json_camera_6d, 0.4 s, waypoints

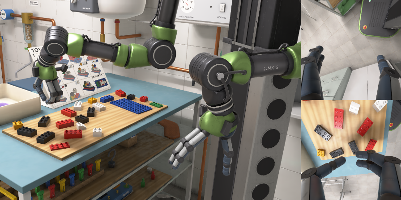R -363 8 1104, -5 94 32, 78 24 -57, 21, tips 0 -20 130, 12 19 130, -12 19 130. L 124 159 755, -31 92 23, 91 22 36, 126, tips 0 75 145, 12 -74 147, -12 -74 147. Base. Camera 529, 5 -94 -32
{"right": {"position": [-0.363, 0.008, 1.104], "rotation": [0.620, -0.228, 0.751, 0.783, 0.236, -0.575], "gripper": 0.021, "thumb": [0.000, -0.020, 0.130], "index": [0.012, 0.019, 0.130], "middle": [-0.012, 0.019, 0.130]}, "left": {"position": [0.124, 0.159, 0.755], "rotation": [-0.277, -0.323, 0.905, 0.909, 0.218, 0.356], "gripper": 0.126, "thumb": [0.000, 0.075, 0.145], "index": [0.012, -0.074, 0.147], "middle": [-0.012, -0.074, 0.147]}, "base": [0.000, 0.000, 0.000]}

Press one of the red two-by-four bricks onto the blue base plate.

{"right": {"position": [-0.336, 0.058, 1.226], "rotation": [0.793, -0.160, 0.588, 0.608, 0.279, -0.743], "gripper": 0.022, "thumb": [0.000, -0.020, 0.130], "index": [0.012, 0.019, 0.130], "middle": [-0.012, 0.019, 0.130]}, "left": {"position": [0.124, 0.159, 0.755], "rotation": [-0.277, -0.323, 0.905, 0.908, 0.219, 0.356], "gripper": 0.126, "thumb": [0.000, 0.075, 0.145], "index": [0.012, -0.074, 0.147], "middle": [-0.012, -0.074, 0.147]}, "base": [0.000, 0.000, 0.000]}
